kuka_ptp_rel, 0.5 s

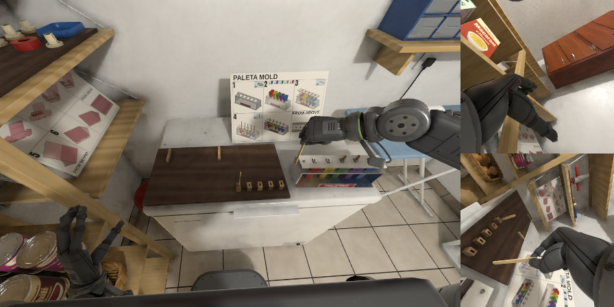R joints 82 85 -80 128 102 -41 -51, 445 -235 238, 48 4 -88, 15 98 13, 0, tips 13 33 104, 15 43 105, 6 37 54, -8 35 49, -18 35 44. L joints -61 8 12 135 16 53 21, 262 269 215, 99 -15 6, 1 -30 -95, 81, tips 13 10 103, 18 -89 104, 3 -90 105, -11 -90 102, -24 -88 86. Torso joints 771. Base. Head -3 50. Camera 127 -5 586, 64 -3 -77, -5 -100 0

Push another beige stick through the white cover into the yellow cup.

R: PTP_REL {A1 -2.54, A2 4.62, A3 1.66, A4 -17.02, A5 18.77, A6 -8.50, A7 -26.71}
